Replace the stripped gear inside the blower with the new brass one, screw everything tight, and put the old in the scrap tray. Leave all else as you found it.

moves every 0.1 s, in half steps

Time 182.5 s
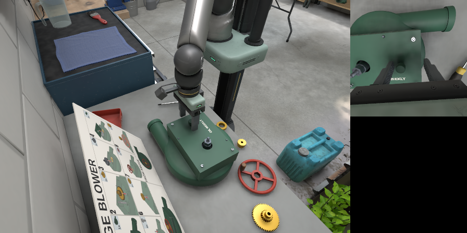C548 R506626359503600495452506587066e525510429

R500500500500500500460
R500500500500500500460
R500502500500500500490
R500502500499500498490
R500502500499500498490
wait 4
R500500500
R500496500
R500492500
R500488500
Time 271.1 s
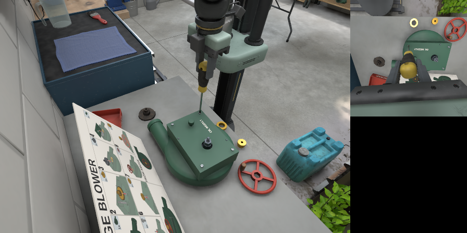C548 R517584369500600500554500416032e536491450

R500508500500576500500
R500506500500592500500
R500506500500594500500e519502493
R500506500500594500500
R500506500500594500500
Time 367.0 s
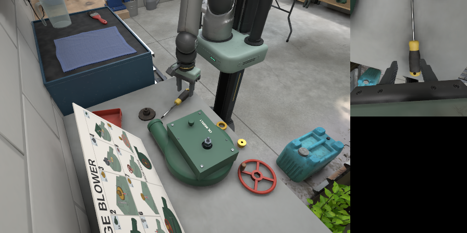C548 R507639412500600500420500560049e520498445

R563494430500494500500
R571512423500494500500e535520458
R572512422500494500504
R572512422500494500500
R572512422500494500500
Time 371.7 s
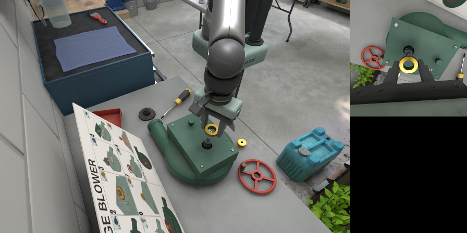C548 R521612336500600500420500560040e533518419

R492526491
R498522501
R499518503
hold
hold
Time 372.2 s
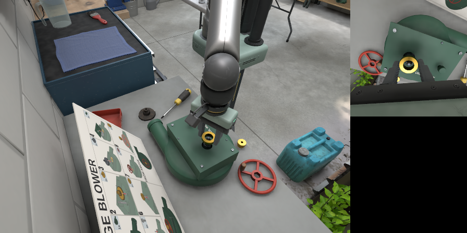C548 R520617335500600500421500561040e532522417

hold
R497502499
R497504499498500501500
R497510499
R500512500
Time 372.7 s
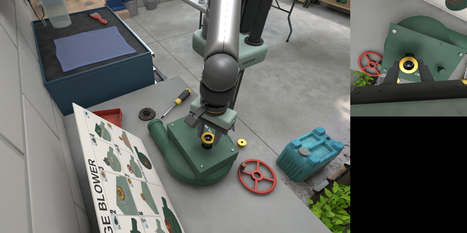C548 R519618335499600499421500561040e532522417

R500516500
R500514500
R500508500
hold
hold
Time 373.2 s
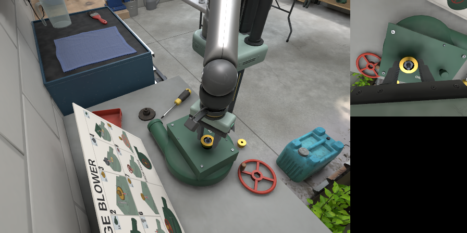C548 R519621335499600499421500561040e532523416

R501502502
R500504500500492500500
R500506500500482500500
R500508500500478500500
R500510500500478500500
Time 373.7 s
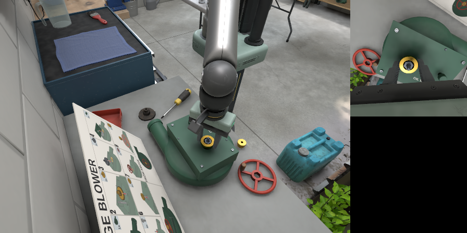C548 R519622335500600499413500550040e531523416

R500510500500476500500
R503510501502476499500
R501504502500478500500
R501498502500478500500
R501502502500478500500
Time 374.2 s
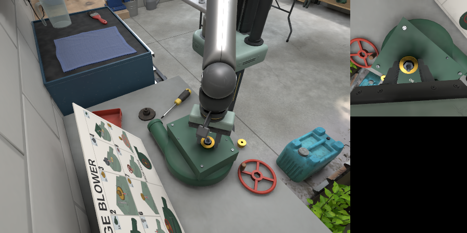C548 R519623335500600499404500529040e529524416

R499506503500478500500
R498506501500478500500
R497508499502478499500
R499510498502478499500
R499508498500478500500
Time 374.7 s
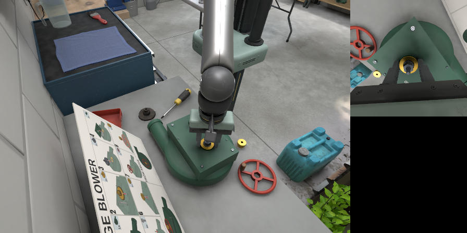C548 R519625335501600499400501508040e527525416

R500508500499478503500
R501508502501478502500
R500506500500478500500
R500506500500478500500
R500506500500486500500
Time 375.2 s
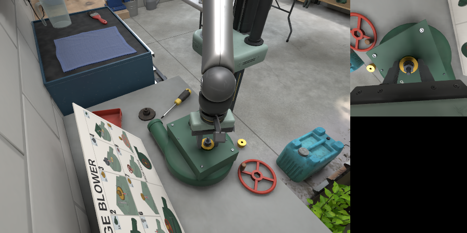C548 R520625335500600499401500488040e525526416

hold
hold
R498504501500500500515
R498502501
R500500500
hold
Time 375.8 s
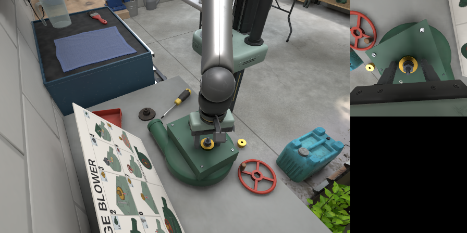C548 R519626335500600499401500487055e525526416

hold
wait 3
R500480500
R504460500
R525444492500496500500
R551440484500490500497
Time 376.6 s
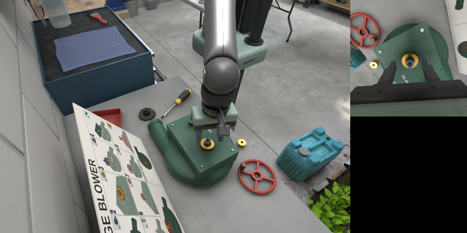C548 R522618334500600499401500486055e527523418

R576464476500484500500
R592496471502480499500
R597516468503478501500
R598524469500478500500
R593538473500480500500
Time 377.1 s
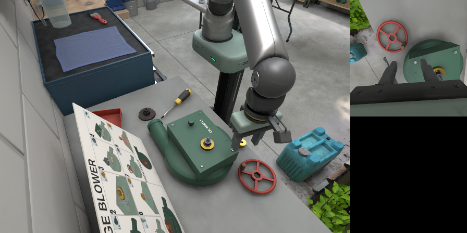C548 R546616327500600500405500468052e538528412

R580556474500484500497
R560576480500488500500
R539586488498492501500
R519572493498496501500
R508548498499498498500
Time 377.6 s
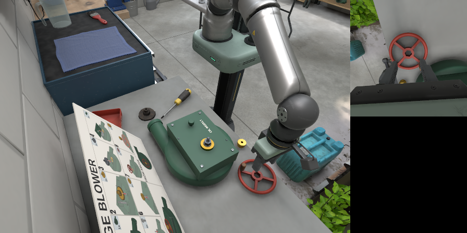C548 R561635322500600500409500458049e546543405

R500524500
hold
hold
hold
R500514500
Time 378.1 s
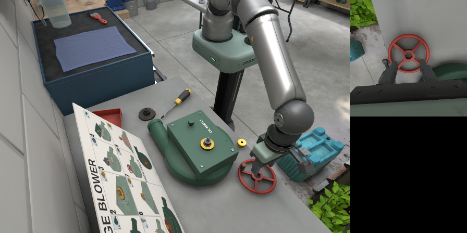C548 R561639322500600500409500458049e546545404

R500530500
R500542500
R500546500
R500544500
R500536500
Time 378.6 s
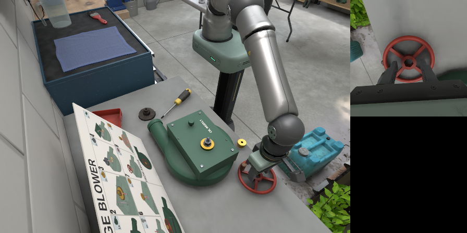C548 R561650322500600500409500458049e546551402

R500524500
R500514500
hold
R500502500
R500500500501500502460
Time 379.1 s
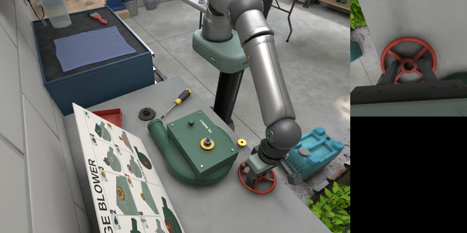C548 R561653322500600500409500458047e547554402

R500500500501500502460
R500500500500500500464
hold
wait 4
R500482500
R500460500
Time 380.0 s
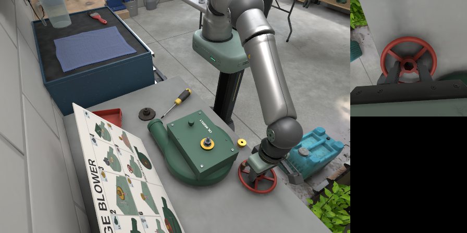C548 R561651322500600500409500458036e547553402

R500428500
R500406500
R499394498
R498396501
R489400504500506500500
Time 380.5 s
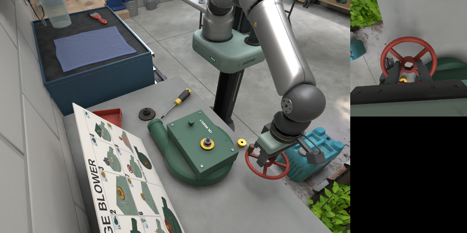C548 R561625322500600500409500458035e546539406

R475408508500512500500
R445434517500526500500
R416464527500542500500
R403478532502548499500
R403480532500548500500
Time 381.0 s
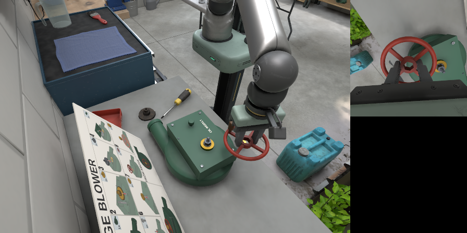C548 R541612329500600500400500491035e538525414

R405482531501548502500
R406486530501546502500
R424508524500538500500
R446528518500526500500
R471534510500514500500
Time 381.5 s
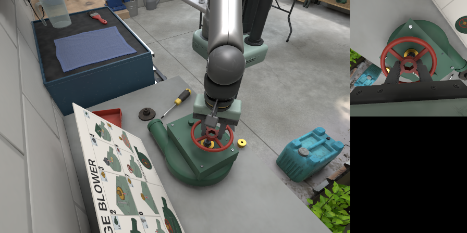C548 R521614335500600500403500526035e530520419

R490526503
R498518501
R498514501
R498506501
hold
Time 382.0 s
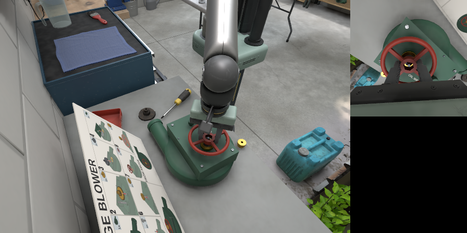C548 R520618336500600500404500527035e529522417

hold
R500498500503496501500
R498500501503488501500
R499504498500486500500
R497506499
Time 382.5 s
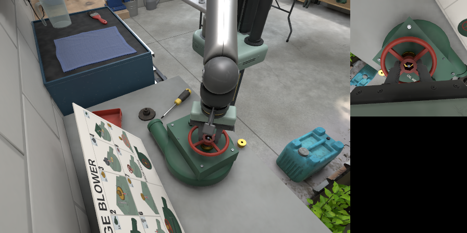C548 R520619335500600501402500520035e528523417

R500506500
R500508500
R500510500
R500498500
hold
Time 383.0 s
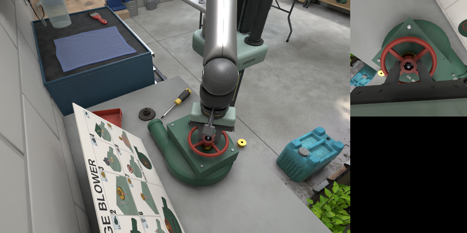C548 R520620335500600501402500520035e528523417

hold
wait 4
R498500501500498500500
R498504501
R497506499500498500500
R499506498500496500500
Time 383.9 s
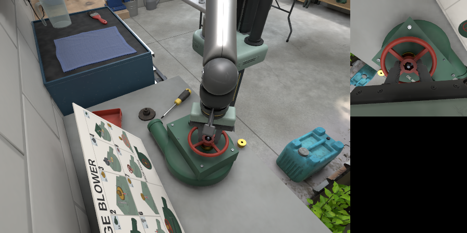C548 R519620335500600501402500518035e528523417

R501506497500502500500
R502504499500508500500
R503504501500506500500
R504502502
R502504503500496500500
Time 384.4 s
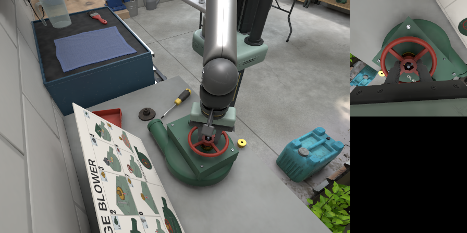C548 R520620336500600501402500521035e528523417

R497502502500490500500
R496498500500494500500
R496498498500502500500
R499500498500506500500
R501502497500508500500
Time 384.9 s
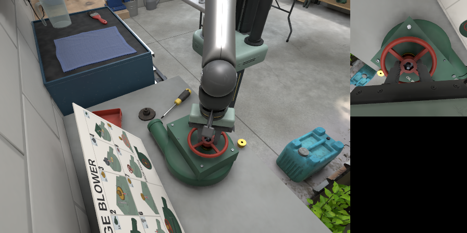C548 R519621335501600501402500519035e528524416

R502504499498504501500
R502504499498496501500
R500502500
R500502500
R500502500
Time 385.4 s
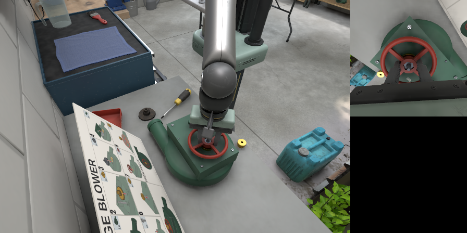C548 R520622335500600501402500519035e528524416

hold
hold
R500500500500500500515
hold
hold
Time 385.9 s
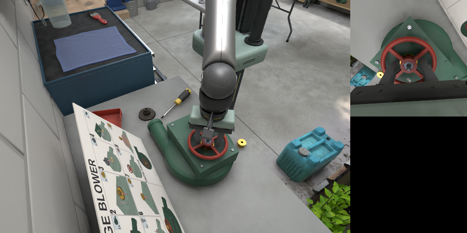C548 R520623335500600500402500519050e528524416

hold
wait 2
R500482500
R501462502500498500500
R511438507500484500500
R527430514500466500497
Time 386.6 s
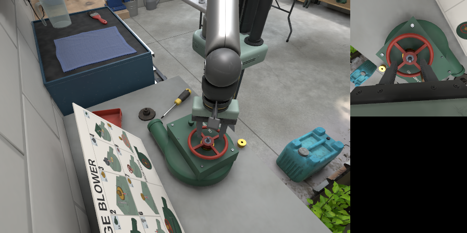C548 R521612336500600500401500510049e528520419

R549456524500438500500
R566494533500412500500
R573522536500402500500
R575536537500402500500
R574546535500402500500
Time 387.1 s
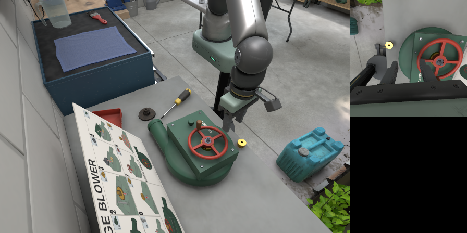C548 R540615346500600500427500431047e530513424

R570556535500404500497
R562568533500416500500
R553578527500432500500
R539586519500450500500
R523586512500468500500
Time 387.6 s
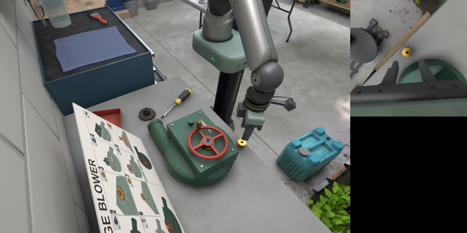C548 R554636353499600500485500401044e530519420

R513570506500484500500
R507546503500494500500
R500522500
R497506499
hold
hold
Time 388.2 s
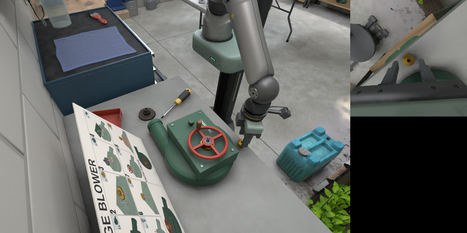C548 R556645353499600500490500400044e531525415

R500512500
R500524500
R500530500
R500528500
R500520500
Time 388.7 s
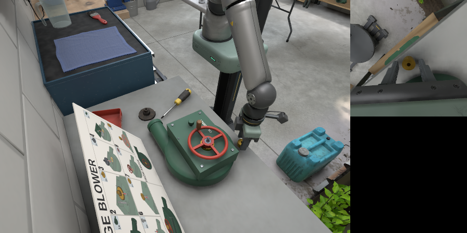C548 R555651353500600500490500400044e531528413

R500512500
R500504500499500498500
hold
hold
R500500500500500500460
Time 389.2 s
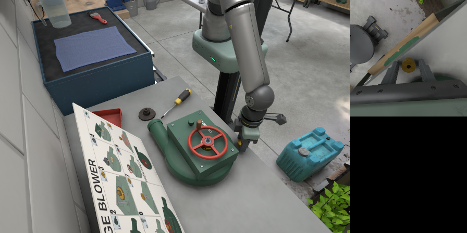C548 R555652353500600500490500400044e531529413

R500500500500500500460
R500500500500500500460
R500500500500500500490
R500500500500500500490
R500500500500500500490
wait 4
R500482500
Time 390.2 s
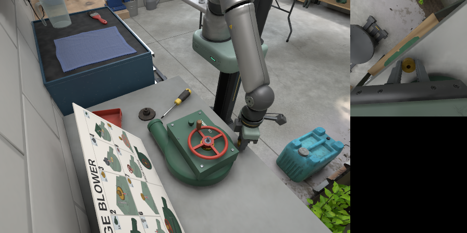C548 R555652353500600500490500400028e531529413

R500460500
R493434497500496500500
R487416494502490499500
R477408488502482499500
R468408482500474500500
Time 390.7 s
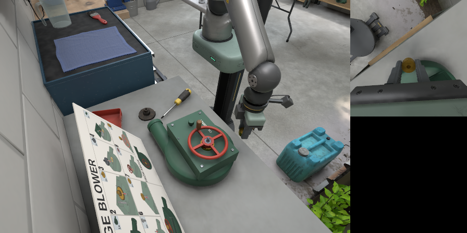C548 R552631351501600500501500400028e527520419

R456414477500464500500
R446422472500456500500
R436432466500450500500
R429442463500444500500
R423450460500440500500
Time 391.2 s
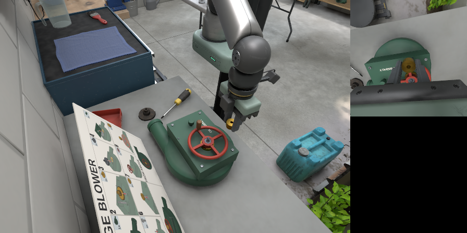C548 R534611343500600500547500412028e517518424

R420460459500438500500
R432486464500444500500
R449510472500458500500
R470522485498476501500
R488522496
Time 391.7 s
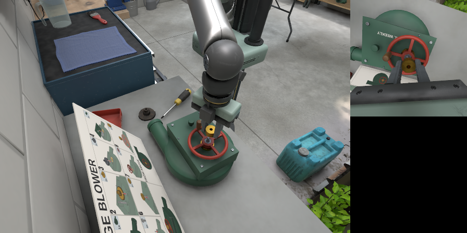C548 R520611335500600500577500436028e509527422

R497518499
R498516501
hold
R500502500
hold
hold
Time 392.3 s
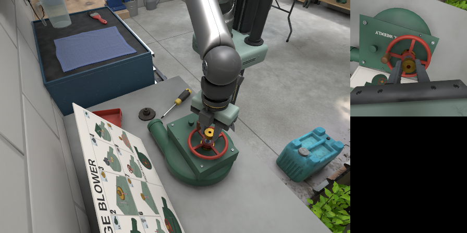C548 R520613335500600500577500436028e509528421

hold
R498500501
R497504499501500497500
R497506499
R498506501
R501506502
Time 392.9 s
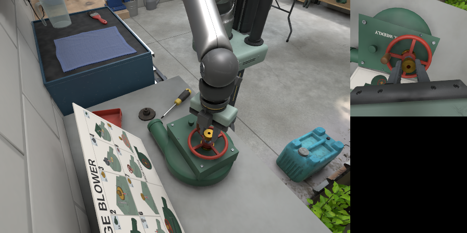C548 R519615335501600500577499436028e508529421

R500508500
R500510500
R500508500
R500508500
R500508500
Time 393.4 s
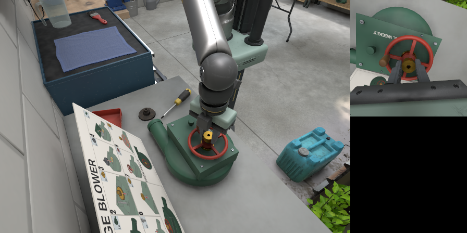C548 R519617335501600500577499436028e508530420

hold
hold
R500502500501548502500
R500502500501596502500
R500502500501612502500
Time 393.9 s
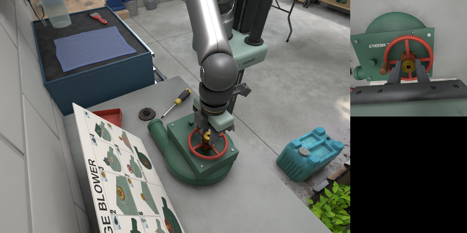C548 R519617335501600500539499408028e510528420

R500502500501612502500
R500502500501612502500
R500502500501612502500
R500502500501612502500
R500502500502614499500
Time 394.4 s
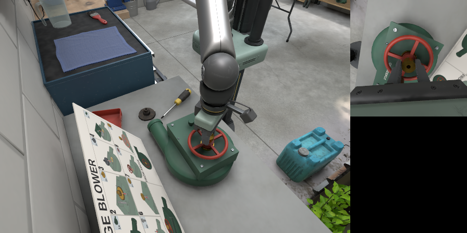C548 R519617335500600499436500423028e518524419

R500502500502612499500
R500502500500612500500
R500502500500612500500
R499502498502612499500
R499502498502612499500
